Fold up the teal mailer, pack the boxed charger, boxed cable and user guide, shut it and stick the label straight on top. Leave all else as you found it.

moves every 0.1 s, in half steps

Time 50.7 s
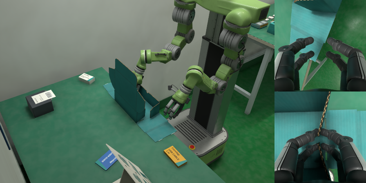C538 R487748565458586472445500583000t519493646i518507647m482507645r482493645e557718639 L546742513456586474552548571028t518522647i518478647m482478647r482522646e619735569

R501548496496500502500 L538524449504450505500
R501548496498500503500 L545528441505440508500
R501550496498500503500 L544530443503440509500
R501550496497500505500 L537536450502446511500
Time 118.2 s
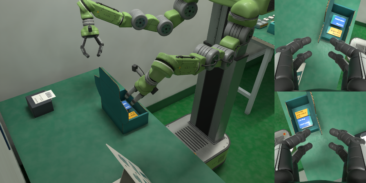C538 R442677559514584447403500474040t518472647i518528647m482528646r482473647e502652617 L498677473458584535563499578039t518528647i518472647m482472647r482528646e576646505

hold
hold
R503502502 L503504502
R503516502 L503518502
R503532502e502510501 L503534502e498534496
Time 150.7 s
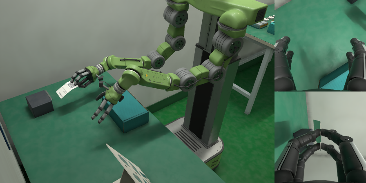C538 R418715546426512434490401493000t518496645i518506646m482505645r482495645e533721620 L455714493437577494503510599126t518575647i518426647m482426646r482574647e561692527

R604494484500500500500 L524494506484534477500
R604496484i500463473r500533477 L524494506485532476500
R602496483500500500500 L523494508485532476500
R602496483 L522494510484534477500
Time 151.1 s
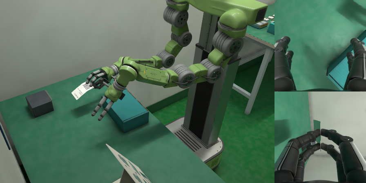C538 R439714543426513434490401492000t518496645i518506646m482505645r482495645e549722626 L460713494450587498530519594126t518575647i518426647m482426646r482574647e557686525

R602496483500500500500 L521496509484534477500
R602498486 L521496509485532476500
R604498484500500500500 L522496510485532476500
R602498483 L522496510484534477500
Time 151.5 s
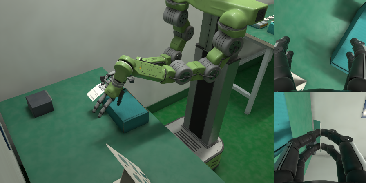C538 R461714539425513435489401492000t518496645i518506646m482505645r482495645e560722635 L465713496465594498556522580126t518575647i518426647m482426646r482574647e554680526

R602498483500500500500 L522496510484534477500
R604498484 L522496510486532477500
R604498484500502500500 L522496510485532476500
R595498486 L521494509485530479500
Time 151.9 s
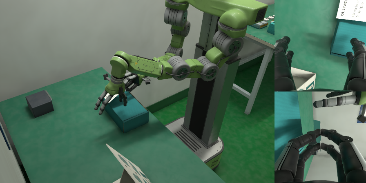C538 R482713536425514436489401492000t518496645i518506646m482505645r482495645e563723644 L470713498481598494577519561126t518575647i518426647m482426646r482574647e550675527

R560498492498500499500 L513496506490520486500
hold
hold
hold
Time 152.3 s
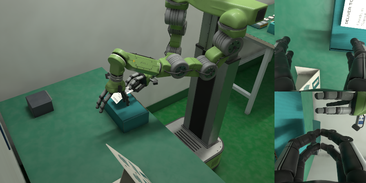C538 R489713535425514436489401492000t518496645i518506646m482505645r482495645e563723646 L471712499486599491583516553126t518575647i518426647m482426646r482574647e549674529

hold
R504498501 L503498502
R504508501502500497500 L493504514
R506526499508500488500 L475512534
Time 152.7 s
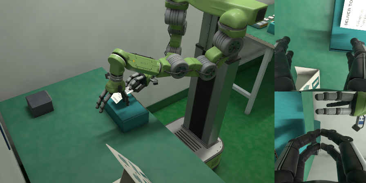C538 R490714535425515436488401492000t518496645i518506646m482505645r482495645e563723646 L471713499486599491583516553126t518575647i518426647m482426646r482574647e549674529

R503538499513500480500 L461520549
R502538501516500475500 L459526552499500502500e473510523
R503530502521500468500r500532478 L462532551
R504524501526500460500 L466536549
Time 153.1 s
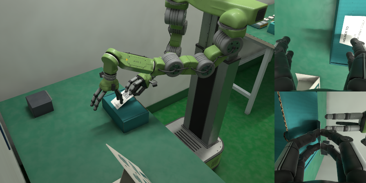C538 R490723535429536439470407480000t518496645i518506646m482505645r482495645e562721643 L462719510486599491583516553126t518575647i518426647m482426646r482574647e543675534

R504514501523500465500 L474530536
R506504499512500482500 L489514517
hold
hold
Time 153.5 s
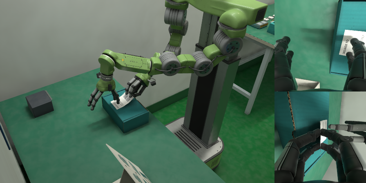C538 R491725535436553444456415471000t518496645i518506646m482505645r482495645e560718637 L458723515486599491583517553126t518575647i518426647m482426646r482574647e541675536

hold
hold
hold
R500500500 L501498498
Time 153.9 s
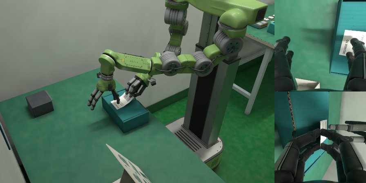C538 R491725535436553444455415471000t518496645i518506646m482505645r482495645e560718637 L458723515486599491583517553126t518575647i518426647m482426646r482574647e541675536

R500500500
hold
R502500501
hold
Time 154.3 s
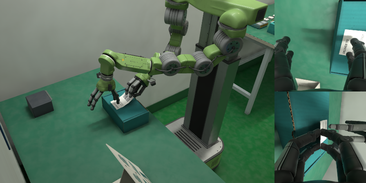C538 R490725535436553444455415471000t518496645i518506646m482505645r482495645e560718637 L458723514486599491583517553126t518575647i518426647m482426646r482574647e541675536

L503502499
L503516499
L500532500
L500540500
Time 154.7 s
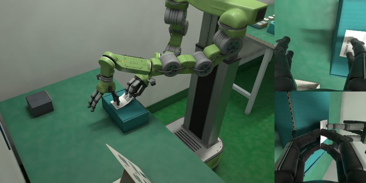C538 R490725535436553444455415471000t518496645i518506646m482505645r482495645e560718637 L458726514486599491583517553126t518575647i518426647m482426646r482574647e541677536

L501538498
L503532499t500498500
Rt500526482i500463472r500532479
Lt500496501r500497502
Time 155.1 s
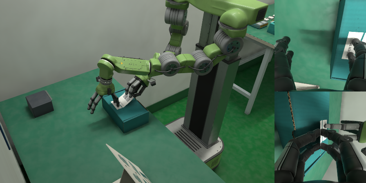C538 R491725535436553444456415471000t518496645i518506646m482505645r482495645e560718637 L457728514487599492584515553126t518576645i518426647m482426646r482576646e540675535

Lr500497502
Lt500496502r500496502
Lt500496502
Rt500520488i500470481m500473483r500525486 Lt500495502
Rt500507496i500489495m500490495r500509496 Lr500496502
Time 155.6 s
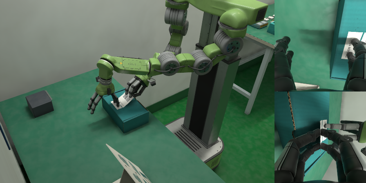C538 R491725535436553444456415471000t518496645i518506646m482505645r482495645e560718637 L457728514489599493584514553126t518575646i518426647m482426646r482575646e539675535

Rt500499500i500501500m500501500r500499500
Rt500499500m500501500 Lt500495502
Rt500499500i500502500m500501500r500499500 Lr500496501
Rt500498500i500502500m500502500r500498500
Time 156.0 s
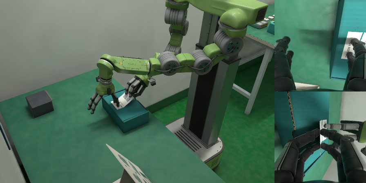C538 R491725535436553444456415471000t518494646i518508646m482507646r482493645e560718637 L457728514489599493584514553126t518575646i518426647m482426646r482575647e539675535

Rt500494500i500506500m500506500r500494500
Rt500487500i500510500m500511500r500487500 Lr500496502
Rt500486500m500509501r500485501
Rt500489500m500506501r500487501 Lt501495502r500495502
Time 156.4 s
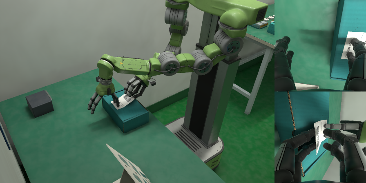C538 R491725535436553444456415471018t518481646i518516646m482516646r482482646e560718637 L457728514488599493584513553126t518575646i518426647m482426646r482575646e539675535

Rt500494500i500503501m500503501r500491501 Lt501494503
R506498502i500499500m500499500r500497500
R508500503t500507498i500492497m500491497r500508498
R511500505t500515496i500482493m500482493r500520494
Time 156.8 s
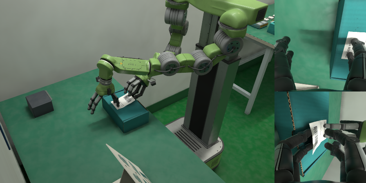C538 R491725535436552444456415471026t518476646i518517646m482517646r482477646e560718637 L457728514488599493584513553126t518575647i518426647m482426646r482575646e539675535

R513498506t500521492i500475488m500475488r500528488
R513496509t500513495i500485493m500485493r500519492 Lt501493502r500493503
R513496509t500506499i500495500m500494499r500509497 Lt500491502
Rt500502500i500501502m500499501r500505498 Lt500489503r500490504
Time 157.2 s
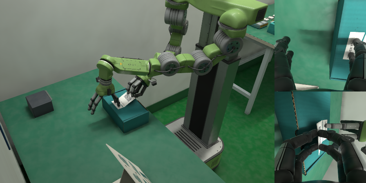C538 R492726536436553444456415471000t518489644i518502641m482503641r482490644e560718639 L458729514489599494584513553126t519578645i518426647m482426646r482578645e540675535

R508494503t500499501i500503503m500501502r500501500 Lt500488504r500489504
Rt500498501i500504502m500503501r500499500 Lt500488504r500489504
Rt500497501i500506502m500504501r500497500 L501524498495500508500t500487505r500488505
Rt500497501i500506502m500505502r500497500 Lr500487505
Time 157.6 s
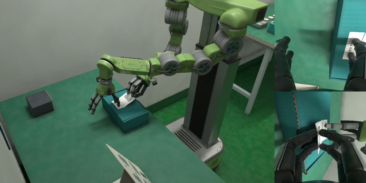C538 R493725537436552444456415471003t518487646i518506644m482506643r482488645e560718639 L458729515489599493584513553126t519577645i518426647m482426646r482577645e540675535

Ri500505502m500505502r500498500 L499524497t500487505
Rt500498500m500504502r500498500 Lt500487504r500487504
R507498504i500503501m500503501 Lt500486504
R512498508 Lr500486505
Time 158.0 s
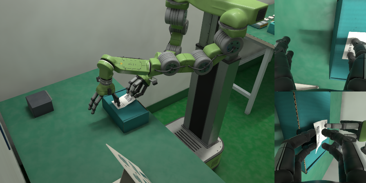C538 R493725537436552444456415471012t518483647i518511646m482511645r482484646e561718639 L458729515489599494584512553126t519576646i518426647m482426646r482576646e539675535

R516498508m500502501
R520496510r500500499 Lt500485505r500485505
R521496511 Lt500484505
R522496514 Lt500483506r500483506
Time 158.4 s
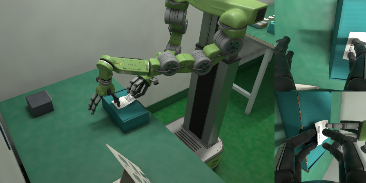C538 R495726538436552443456415471013t518483646i518512646m482512646r482482648e561718641 L458729515490599494584512553126t519577645i518426647m482426646r482577645e539675535

R522496514t501498500i500507500m500507500r500499498 Lr500483506
R517496514i500507500r500498498 Lt500484505r500484505
R512498510i500505500 Lr500484505
Ri500502501r500499500
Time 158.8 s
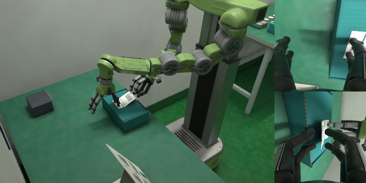C538 R499725540436552443456415471021t519481646i518518646m482518646r482481646e562717644 L458728515489599494584513553126t519572647i518426647m482426646r482573647e540675535

hold
Lt500488503r500487504
Lr500488504
Lt500488503
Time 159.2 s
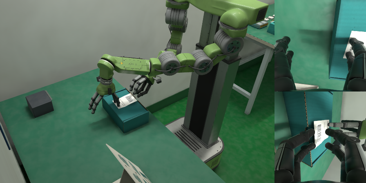C538 R498725540436552444456415471021t519481646i518519647m482519646r482481646e562717644 L458728515489599494584513553126t519572647i518426647m482426646r482573647e539675535

R497502498 Lt500489503
R495504497 Lr500488504
R496504495
Lt499489503
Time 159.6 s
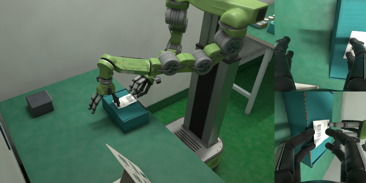C538 R498725540436552444456415471021t519481646i518519647m482519646r482481646e562717644 L458728515489599494584513553126t519573647i518426647m482426646r482573647e539675535

Lr500488504
Lt499490503
R493498507502498501500
R470492538507496500500 L499526497
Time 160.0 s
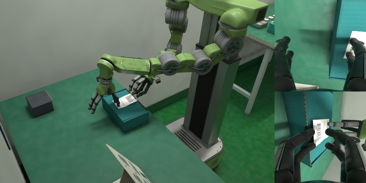C538 R497725542437553443456415470021t519481646i518519647m482519646r482481646e562717644 L458728515489599494584513553126t518573647i518426647m482426646r482573647e539675535

R448488562513494499500e523502508 L501524498r500488503e519538508
R437492552516492494500e510502478 L503524499r500489503e519542508
R436502528519494489500e487498451 L503524499t499492503e519544508
R445518500519498486500 L501522498r500491503
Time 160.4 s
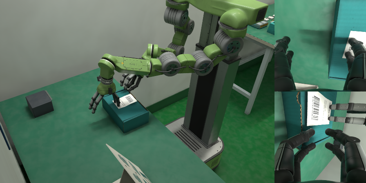C538 R484724551443563447453422458021t519481646i518519647m482519646r482481646e564717640 L459728515488599493584513553126t518570648i518426647m482426646r482571647e540676535

R459534485515500488500 L503522499t500494502r500492503
R479546489507500493500 L504522501t500495501r500493502
R494548498 L509522504t500496501r500494502
R498542503r500494502 L525524514495500504500t500498501r500496502
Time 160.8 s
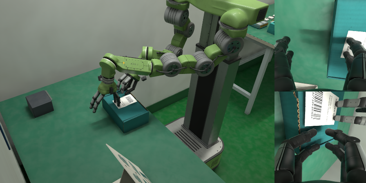C538 R481730549445567450450426455016t519487644i518519647m482519646r482493642e560717635 L460728516488599493583514553124t518566649i518426647m482426646r482565649e541677536

R497536501503500499500t499494502r500487504 L536526521497500501500t500502500r500500501
R496532499t499491503r500482506 L542530527500500500500t500505499r500505499
Rt499489504r500479507 L544530528500500500500t500506498r500512497
Rt499488505r500476507 L545532530501500498500t500505498r500516496
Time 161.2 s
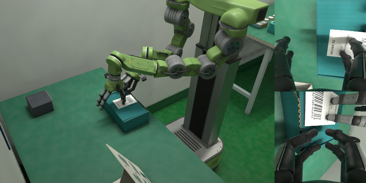C538 R481730549445568451450427454015t519488644i518519647m482519646r482493643e559717635 L469728522490599493584513553126t518572648i518426647m482426646r482557651e548683539

Rt499486505r500474507 L545532530503500499500r500519495
Rt499485505r500473506 L545534527503500499500r500524493
Rt499485505r500471506 L540530516r500522492
Rt500484505r500470505 L527520499r500511495
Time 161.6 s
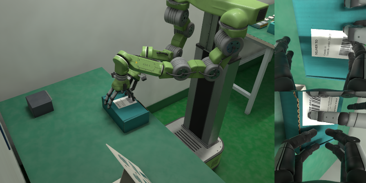C538 R480729549445568450450426454017t518486645i518519647m482519646r482490645e559717635 L478730526491599495584510553126t519574647i518426647m482426646r482581644e555687541

Rt500483505r500468505 L514518483499500502500
Rt500482504r500467504 L490516472496500502500r500496501
Rr500466503 L471512467r500492503
Rt500482504r500466503 L459508464494502506500t499493503r500490504
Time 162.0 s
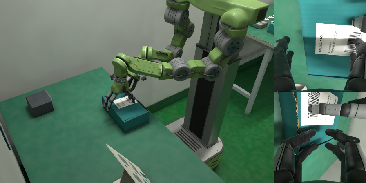C538 R480729549445567450451426455019t518484645i518519647m482519646r482487646e559717634 L476730522492600495584510554126t519581644i518426647m482426646r482582643e554687539

Rt500482505r500466503 L453506467495502508500t499491504r500489504
Rr500465503e508506510 L451506468495500508500t499489504r500489504e473502490
Rt500482505r500465502 L451508468495500508500t499488505r500488505
Rt500482504r500465502 L451508468493500507500t500488504r500488505
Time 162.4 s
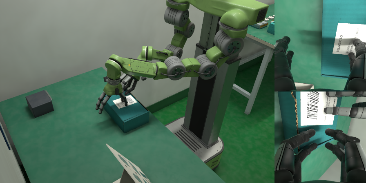C538 R480729549445567450451426455021t518482646i518519647m482519646r482485646e559717634 L466729515489599494584513553126t518578645i518426647m482426646r482578645e547683536

Rr500464501 L455510470493500507500t500488504r500488505
Rt500482504 L470512480495500508500t500488504r500489504
Rt500482504r500464501 Lt500489504r500489504
Rt500482504 Lt500489504r500489504
